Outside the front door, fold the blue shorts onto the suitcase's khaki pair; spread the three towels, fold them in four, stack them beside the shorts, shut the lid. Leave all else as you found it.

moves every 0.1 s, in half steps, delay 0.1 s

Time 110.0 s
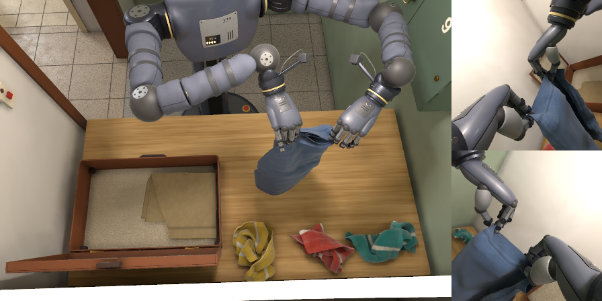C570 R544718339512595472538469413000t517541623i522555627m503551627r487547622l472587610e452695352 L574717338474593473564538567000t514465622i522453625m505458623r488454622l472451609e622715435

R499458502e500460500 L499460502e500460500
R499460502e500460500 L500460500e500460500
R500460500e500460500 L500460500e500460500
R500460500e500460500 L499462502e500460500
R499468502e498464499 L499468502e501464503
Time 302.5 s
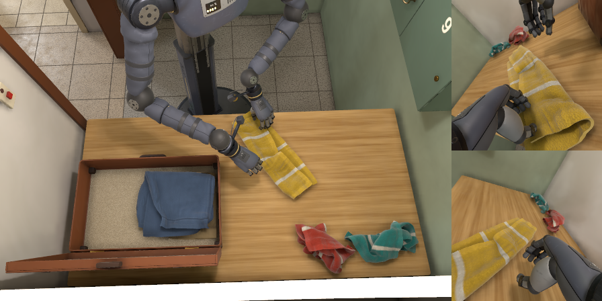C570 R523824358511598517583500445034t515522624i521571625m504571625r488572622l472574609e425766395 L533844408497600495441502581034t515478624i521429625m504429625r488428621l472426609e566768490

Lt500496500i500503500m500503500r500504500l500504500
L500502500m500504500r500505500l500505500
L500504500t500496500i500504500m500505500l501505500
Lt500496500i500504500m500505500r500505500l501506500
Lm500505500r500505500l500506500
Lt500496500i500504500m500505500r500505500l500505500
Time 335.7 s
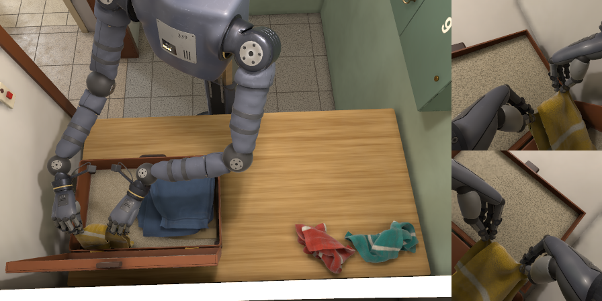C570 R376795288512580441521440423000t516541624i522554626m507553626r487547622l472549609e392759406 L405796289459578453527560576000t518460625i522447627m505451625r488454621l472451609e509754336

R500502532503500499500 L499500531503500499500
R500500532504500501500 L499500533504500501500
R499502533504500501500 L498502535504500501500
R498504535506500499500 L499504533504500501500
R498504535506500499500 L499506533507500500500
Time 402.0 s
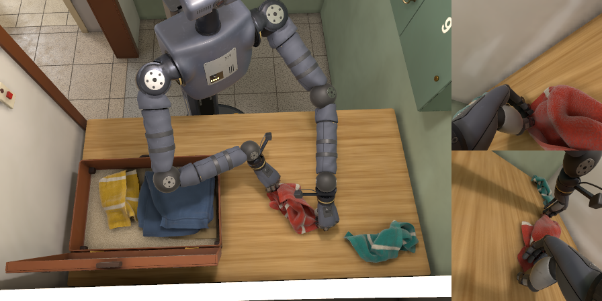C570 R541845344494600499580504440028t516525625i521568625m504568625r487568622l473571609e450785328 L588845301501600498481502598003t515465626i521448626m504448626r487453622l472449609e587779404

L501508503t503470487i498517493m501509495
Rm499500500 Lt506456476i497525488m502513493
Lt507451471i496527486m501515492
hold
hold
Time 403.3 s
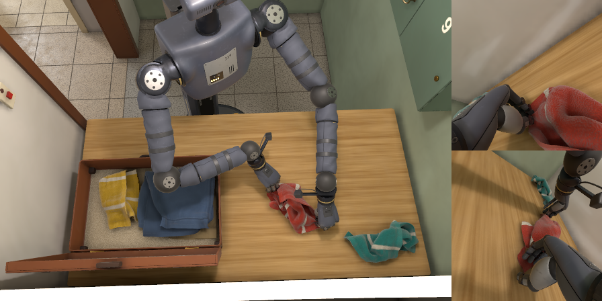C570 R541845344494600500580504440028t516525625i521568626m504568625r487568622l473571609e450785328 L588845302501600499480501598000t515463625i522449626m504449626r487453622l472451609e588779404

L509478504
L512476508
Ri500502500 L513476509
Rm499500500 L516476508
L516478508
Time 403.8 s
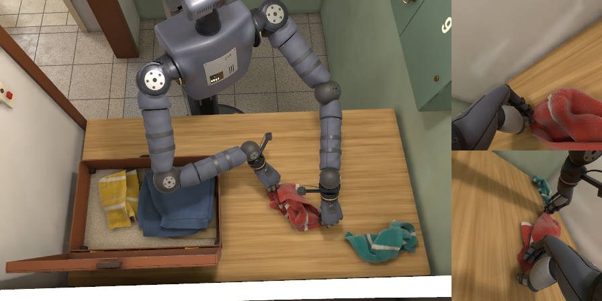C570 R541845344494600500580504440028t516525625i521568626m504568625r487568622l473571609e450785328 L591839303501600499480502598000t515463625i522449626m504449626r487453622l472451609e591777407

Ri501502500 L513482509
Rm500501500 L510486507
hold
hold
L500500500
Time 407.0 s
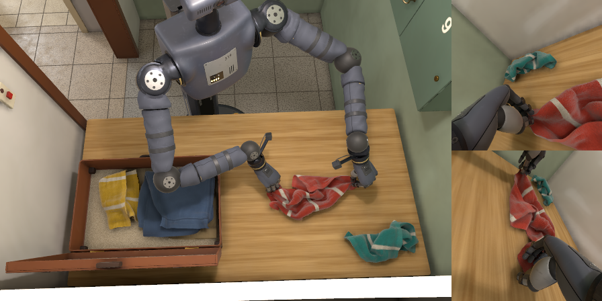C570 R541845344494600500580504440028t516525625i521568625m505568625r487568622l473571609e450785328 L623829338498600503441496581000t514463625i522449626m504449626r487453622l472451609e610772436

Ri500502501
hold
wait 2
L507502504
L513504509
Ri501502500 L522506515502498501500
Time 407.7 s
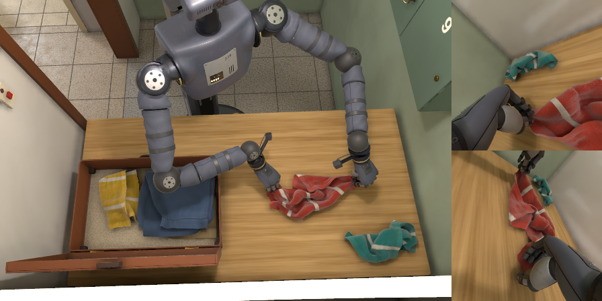C570 R541845344494600500580504440028t516525625i521568626m504569625r487568622l473571609e450785328 L624829338498600503441496581000t514463625i522449626m504449626r487453622l472451609e611772437

L528506519502496501500
L530508523
L530508523502498501500
Rm500500501 L529508522502498501500
L530506520502498501500
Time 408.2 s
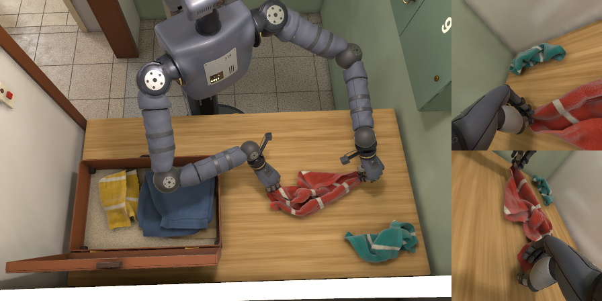C570 R541845344494600500580504440028t516525625i521568625m504569625r487568622l473571609e450785328 L632831344497600504439495579000t514463625i522449626m504449626r487453622l472451609e612771441

Ri500502501 L530508520502498501500
L531506521502496501500
L529506522
Rm500500499 L527506521
L523506516502498501500
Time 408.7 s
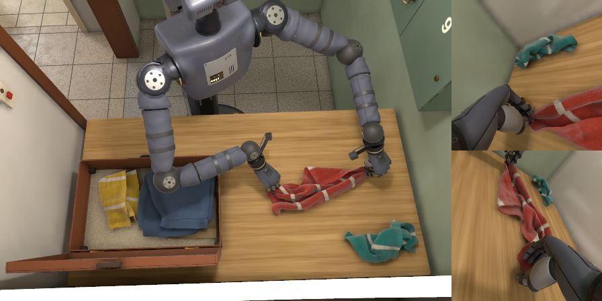C570 R541845344494600499580504440028t516525625i521568625m504568626r487568622l473571609e450785328 L639833350496600505438493578000t514463625i522449626m504449626r487453622l472451609e613771444

L518504512e504492505
hold
L503502502
hold
L501500498
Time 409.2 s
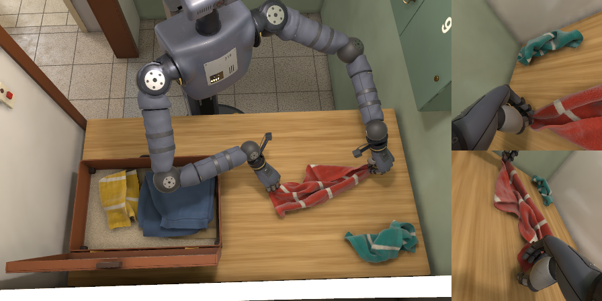C570 R541845344494600500580504440028t516525625i521568625m504568625r487568622l473571609e450785328 L642834352495600506437492577000t514463625i522449626m504449626r487453622l472451609e613770446

Rm500501501 L501500498
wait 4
R499500502t499497499i501506500m500504500r500503500l500503500
R499494502
R500484500i501506500m500504500r500503500
R499476497t500499500
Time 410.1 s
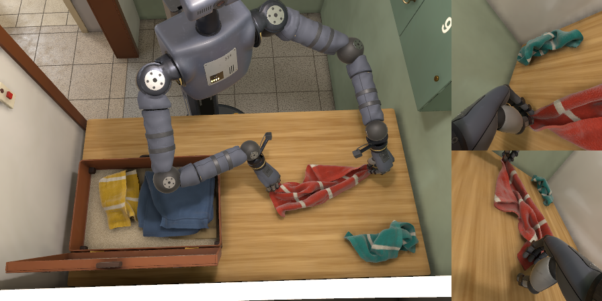C570 R541844345494600500580505440034t515523624i522573625m504572626r487571622l473573609e450785327 L643834352495600506437492577000t514463625i522449626m504449626r487453622l472451609e613770446

R497470491498506496500i499499500m500499500
R494468484497512493500i499497500e491488492
R492464480494516491500e488488492
R489464473491522489500
R489464471490524486500
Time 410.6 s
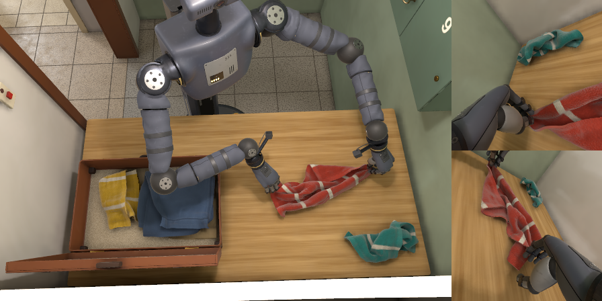C570 R540836341499600497574499433034t515522624i521572626m504571626r487572622l473573609e448782326 L643834352495600506437492577000t514463625i522449626m504449626r487453622l472451609e613770446

R490464469492524487500
R492466466492522487500
R493472464492522490500
R496478459493520493500
R501482455493518496500
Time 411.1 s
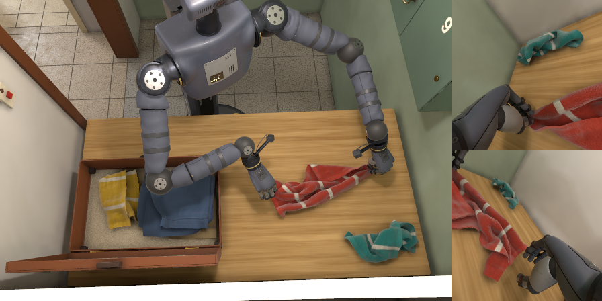C570 R538827331509599488557485419034t515522624i521572626m504571626r487572622l473573609e444782325 L643834352495600506437492577000t514463625i522449626m504449626r487453622l472451609e613770446

R505486453493516496500e507488493
R505488453495516497500
R504490462496514499500
R503492473496510499500
R502496487
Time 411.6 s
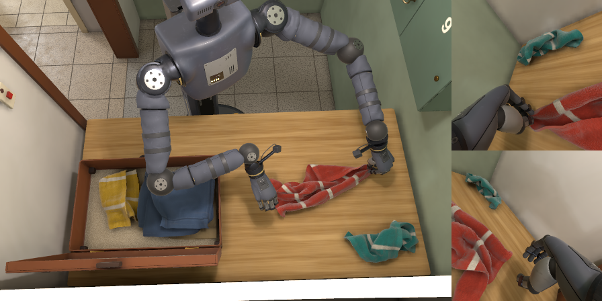C570 R539824319509598482545480413034t515522624i521572626m504571626r487572622l473573609e446780324 L643834352495600506437492577000t514463625i522449626m504449626r487453622l472451609e613770446

hold
hold
hold
R506504499t500491500i500508500m500509500r500508500l500509500
R512506496503502499500t500487500i500513500m500513500r500513500l500513500
R521510495506502502500
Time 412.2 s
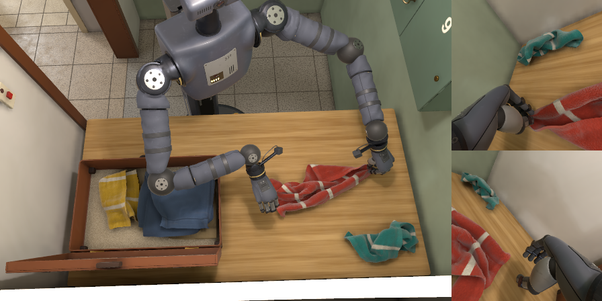C570 R540824318509598481544479412042t515518624i521575626m504576626r487576622l472578610e446780324 L643834352495600506437492577000t514463625i522449626m504449626r487453622l472451609e613770446

R524514492508502503500
R526516491508504503500
R526514491507504504500
R527514492507502504500
R527514492506502502500
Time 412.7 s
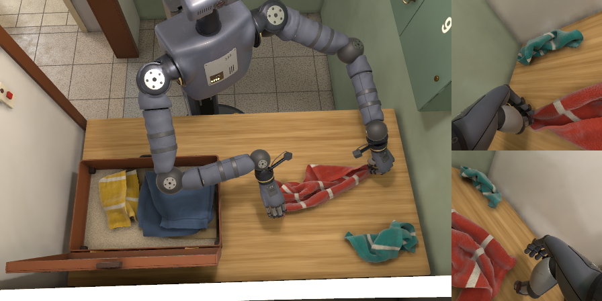C570 R546828316505599488541487410060t515510624i521584626m504584626r487585622l472586609e453781326 L643834352495600506437492577000t514463625i522449626m504449626r487453622l472451609e613770446

R527516492506504502500
R526516491508504503500
R526514491508504503500
R524514492506502502500
R522516493505502503500
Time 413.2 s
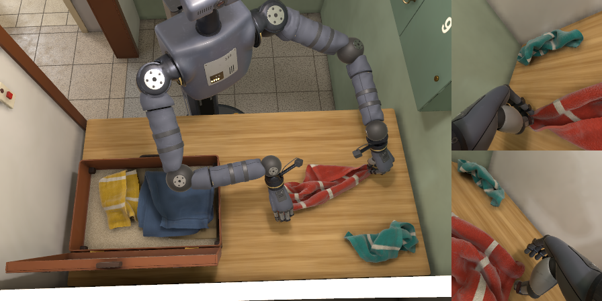C570 R554832314503600495539494408060t515510624i521584626m504584626r487585622l472586609e461782328 L643834352495600506437492577000t514463625i522449626m504449626r487453622l472451609e613770446

R517518492507502504500
R513520495508502503500e518498505
R509522497506502502500e514498505
R507522497506502502500
R507522497506502502500
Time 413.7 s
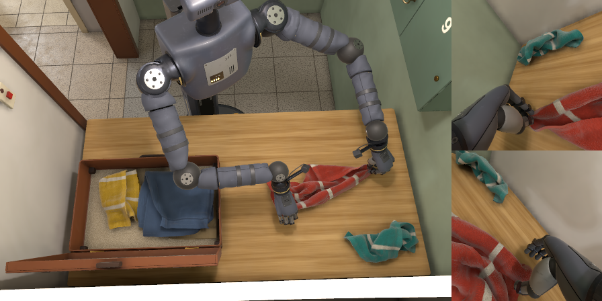C570 R558837312500600501537501407060t515510624i521584626m504584626r487585622l472586609e467782330 L643834352495600506437492577000t514463625i522449626m504449626r487453622l472451609e613770446

R504520498
R503520499
R500520500
R497518501
R497516501
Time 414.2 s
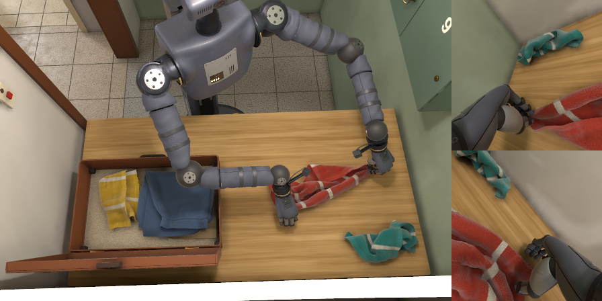C570 R558843312499600503537503407060t515510624i521584626m504584626r487585622l472586609e469783332 L643834352495600506437492577000t514463625i522449626m504449626r487453622l472451609e613770446

R500516500
R500514500
R500510500
R500506500
hold
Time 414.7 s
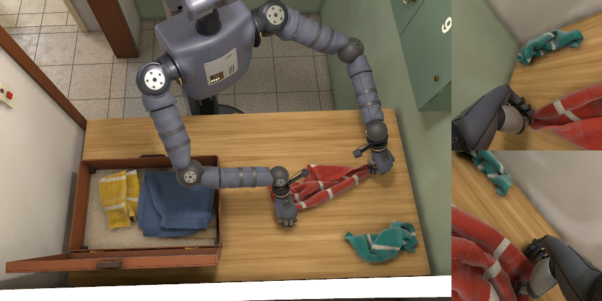C570 R558846312499600503536503407060t515509624i521584626m504584625r487585622l472586609e469785333 L643834352495600506437492577000t514463625i522449626m504449626r487453622l472451609e613770446

Rm500501500
hold
Rt500506500i500496500m500496500r500496500l500497500
R498504503502500501500i500495500m500495500r500495500l500496500
R497504505r500495500l500496500
R496504507t500505500i500495500m500495500r500495500l500496500
R496506507502500501500t500504500i500495500m500495500r500495500l500496500
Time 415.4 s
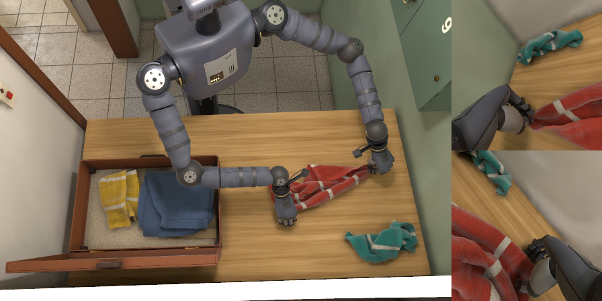C570 R558846312499600503536503407052t515513624i521582625m504580625r487580622l472582610e469785333 L643834352495600506437492577000t514463625i522449626m504449626r487453622l472451609e613770446

R496506507t500504500i500495500m500495500r500495500
R496506507503500502500t500504500i500495500m500495500r500495500l500497500
R496506507t500504500i500495500m500495500r500495500l500496500
R496506509t500504500i500495500m500495500r500495500
R496506509503500502500t500504500i500494500m500495500r500495500l500496500
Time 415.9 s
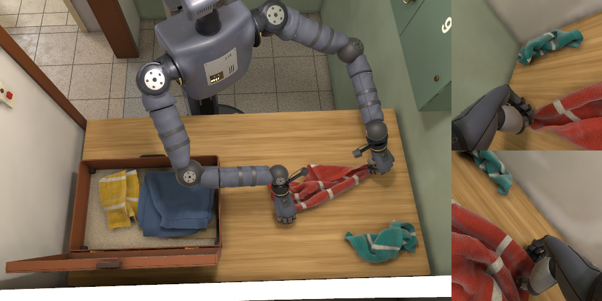C570 R558846314499600504536504407041t515519624i521578626m504572625r487573622l472577610e468785333 L643834352495600506437492577000t514463625i522449626m504449626r487453622l472451609e613770446

R494506508t500504500m500495500r500495500l500496500
R494506508t500503500i500494500m500495500r500495500l500496500
R496506507503500502500t500504500i500494500m500495500r500495500l500496500
R496506507505500503500i500494499m500495500r500495500l500495500
R496506509t500504500i500493499m500495500r500495500l500495500
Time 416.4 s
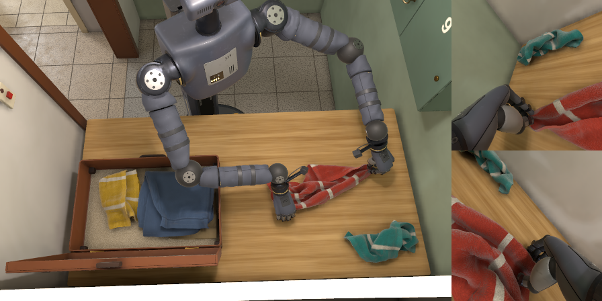C570 R557846315498600505536505407030t515525624i521574626m504564625r487565622l472571610e468786333 L643834352495600506437492577000t514463625i522449626m504449626r487453622l472451609e613770446

R496506509505500503500t500504500i500494500m500495500r500495500l500495500
R496506507506500502500t500504500m500495500r500495500l500494500
R496506507508500503500t500504500i500495500m500495500r500495500l500494500
R494508508507500504500t500504500i500493499m500495500r500494500l500494500
R496508509507500504500t500504500m500495500r500494500l500494500
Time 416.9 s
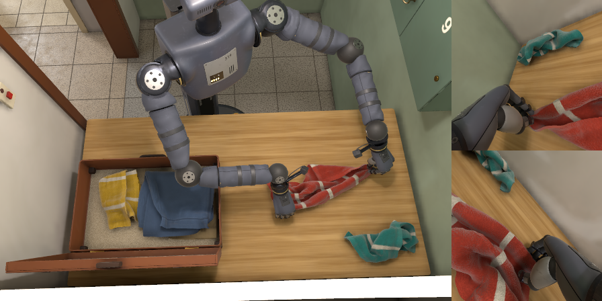C570 R556846317497600509536509407017t515530624i521569626m504557625r487557622l472562610e468786333 L643834352495600506437492577000t514463625i522449626m504449626r487453622l472451609e613770446

R497506508508500503500t500504500i500495500m500495500r500494500l500494500
R497506505t500504500i500496500m500495500r500494500l501494500
Rt500504500i500496500m500494499r500495500l501494500
Rt500505500i500495500m500495499l501494499
Rt500506500
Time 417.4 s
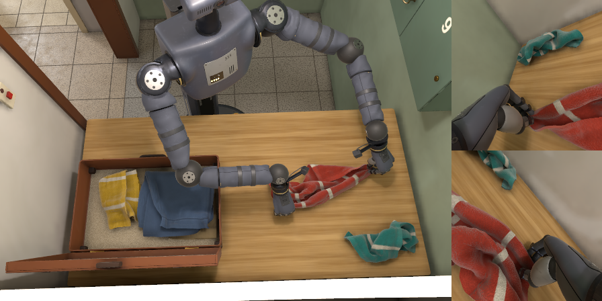C570 R556846318496599512536513408007t515534625i521561625m504551626r487548622l472553610e468786333 L643834352495600506437492577000t514463625i522449626m504449626r487453622l472451609e613770446

Rt500508499i500496500
Rt500503499i500495500m501497499l500499500
Ri500494500
Ri500494500
Ri500493499
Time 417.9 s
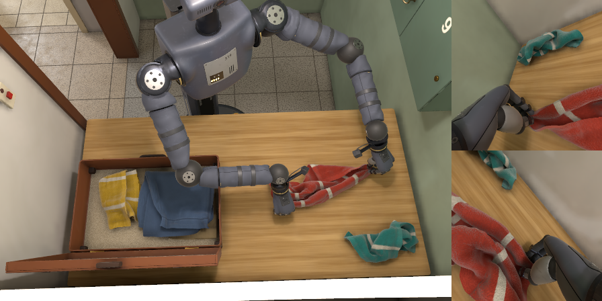C570 R556846318496599513536513408004t515534625i521556626m504550627r487547622l473549609e468786333 L643834352495600506437492577000t514463625i522449626m504449626r487453622l472451609e613770446

R498506503i500493499
Rt501515496i499493497m500495497
R498502503t503532487i498485493m501490495
R499498502t506546475i497478488m501486492
R497492501t507549471i498476486m501485491e500490493
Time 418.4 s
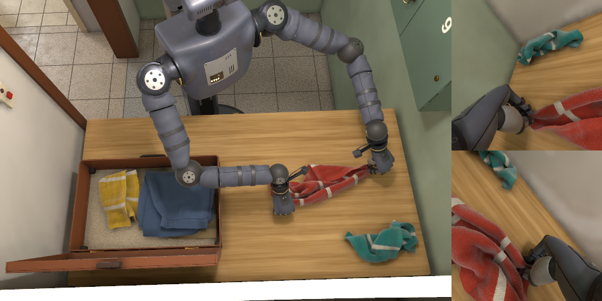C570 R556846319496599513536514408001t515534625i520550625m504550626r487547622l473549609e468786333 L643834352495600506437492577000t514463625i522449626m504449626r487453622l472451609e613770446

R498486499t507548472i498476487
R500480500498498499500
R502476501498498499500
R502472501496498499500
R502470501494498498500
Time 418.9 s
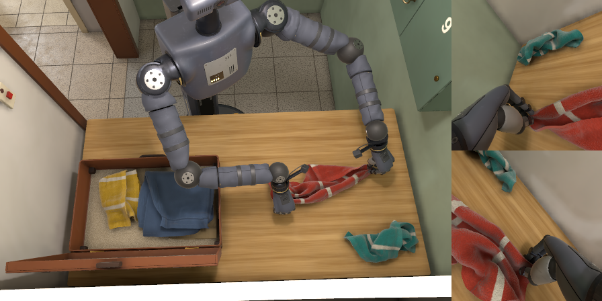C570 R556842319496599512537513408000t515536625i522551626m504550627r487547622l473549609e467784331 L643834352495600506437492577000t514463625i522449626m504449626r487453622l472451609e613770446

R503470502492498497500
R502470501492496497500
R502474501494496498500
R502480501497498498500
R500488500498500499500
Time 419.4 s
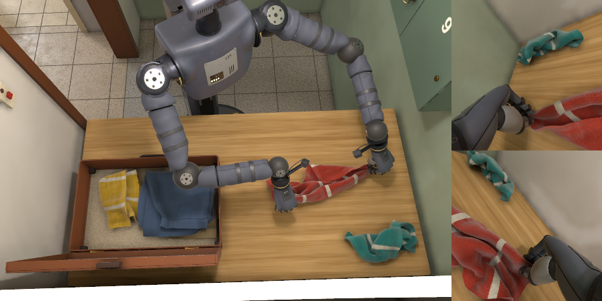C570 R556834319497600506540506408000t515537625i522552626m504550627r487547622l473549609e467782330 L643834352495600506437492577000t514463625i522449626m504449626r487453622l472451609e613770446

hold
hold
hold
R502498501 L500496500
R502486501e501482498 L500484500e500486500
R500468500e499464497 L500468500e500468500
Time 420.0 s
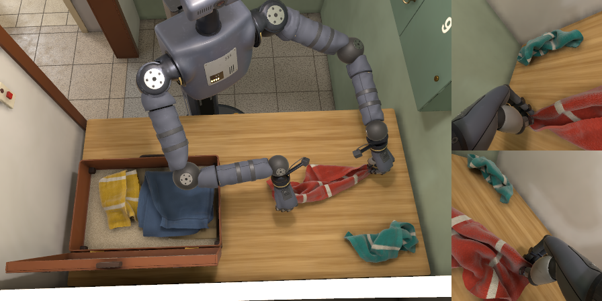C570 R557832319498600505540505408000t515537625i522552626m504550627r487547622l473549609e467781329 L643833352495600506437492577000t514463625i522449626m504449626r487453622l472451609e613770446

R498454499e498456499 L499454502e502456501
R499450502e498456499 L499450502e502454501
R499450502e498456499 L500450500e502456501
R500458500e500460500 L500460500e500460500
R500476500e499466502 L500474500e498466499
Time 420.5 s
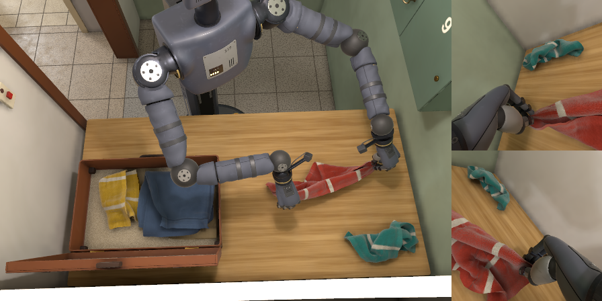C570 R557820319498600505540505408000t515537625i522552626m504550627r487547622l473549609e467770329 L643821352495600506437493577000t514463625i522449626m504449626r487453622l472451609e614759446

R500492500
hold
hold
R500498500
hold
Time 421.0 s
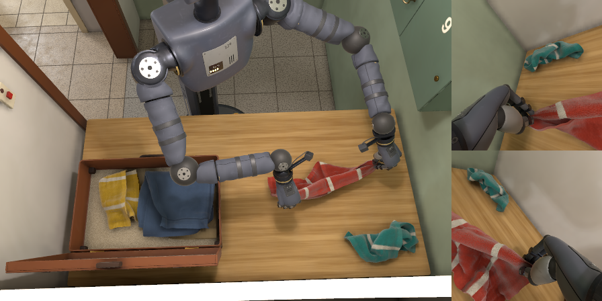C570 R557818319498600505540505408000t515537625i522552626m504550627r487547622l473549609e467766329 L643819352495600506437492577000t514463625i522449626m504449626r487453622l472451609e613755446

hold
R499494502 L498492503
R496486502 L494484508500504500500
R495474504502498501500 L490474515500506500500
R493462507502496501500 L485462522502508501500
R492456509502496501500 L486456524502510501500
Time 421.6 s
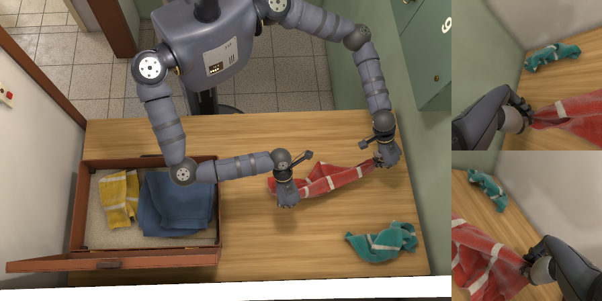C570 R556815319497600505540506409000t515537625i522552626m504550627r487547622l473549609e466765328 L642816353496600506439492579000t514463625i522449626m504449626r487453622l472451609e614753448

R490456508502496501500 L488454525502512501500
R491458506502496501500 L486456524502510501500
R491458506503496502500 L486456524502510501500
R492458509 L485456526502510501500
R492458509504498501500e495478489 L485456526502510501500
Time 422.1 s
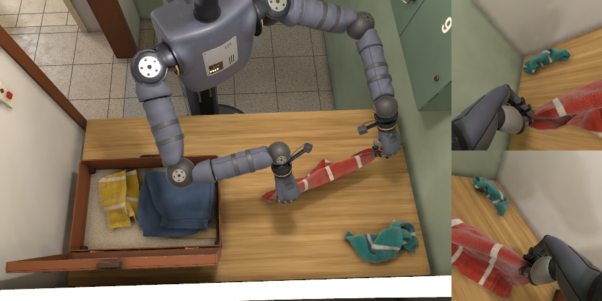C570 R554804321496600507544508410000t515537625i522552626m504550627r487547622l473549609e465761326 L638804360496600508447491584000t514463625i522449626m504449626r487453621l472451609e616748457

R488460511504496501500 L482458527501510503500
R485462512502496501500 L479462527501508503500
R482470517502496501500 L475468529502504501500
R479474520502496501500 L473472533502500501500
R475478522503496502500 L469476535503498502500
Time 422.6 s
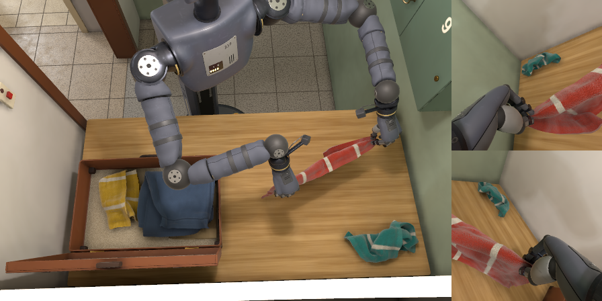C570 R550794325496599509546510412000t515537625i522552626m504550627r487547622l473549609e463757323 L633794368496599509453490588000t514463625i522449626m504449626r487453621l472451609e617743465

R473478525 L468480536503496502500
R473480525502496501500 L467480535502496501500
R473480525502496501500 L468480536502496501500
R473480525503496502500 L468480536503496502500
R473480525 L467480535
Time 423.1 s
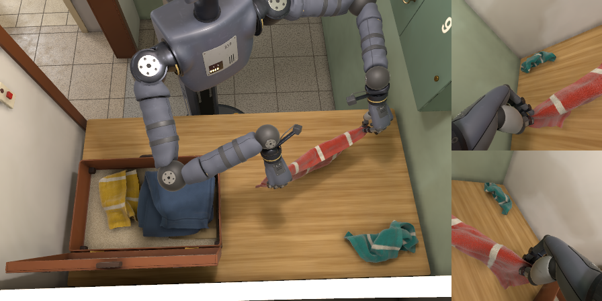C570 R543788331494599511549512414000t515537625i522552626m504550627r487547622l473549609e459756322 L624788377494599510451488586000t514463625i522449626m504449626r487453622l472451609e617738474

R473480525502496501500 L468480534502498501500
R472480524502496501500e487482491 L468482536503496502500
R472480524503496502500e486468485 L468482536503496502500
R473480525503496502500e487460484 L467480535502496501500
R473482525502496501500e488458485 L467480535502496501500
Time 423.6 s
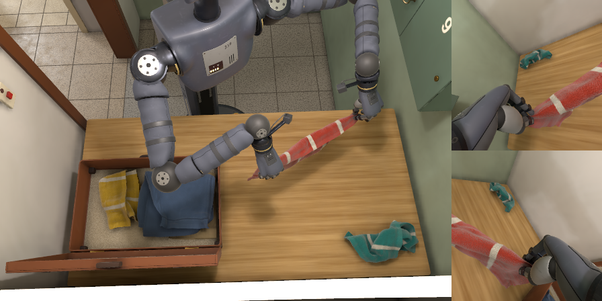C570 R536782338493599512552514416000t516537625i522552626m504550627r487547622l473549609e456752320 L615783387493599512448486584000t514463625i522449626m504449626r487453621l472451609e615734482

R473480525502496501500e487460487 L467480535503496502500
R473480525503496502500e491458489 L467480535
R473480525503496502500e486458488 L469480535502498501500
R475482522e491460492 L473482530502496501500
R482486517502498501500e490472493 L479486524
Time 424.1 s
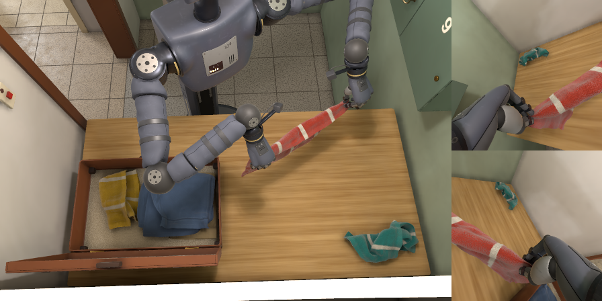C570 R529777345491599514555516418000t516537625i522552626m504550627r487547622l473549609e452741316 L606777397492599513445484582000t514463625i522449626m504449626r487453621l472451609e612729490

R489492509e497484498 L485492514
Re498492499 L495496504502500501500
L500500500
hold
hold
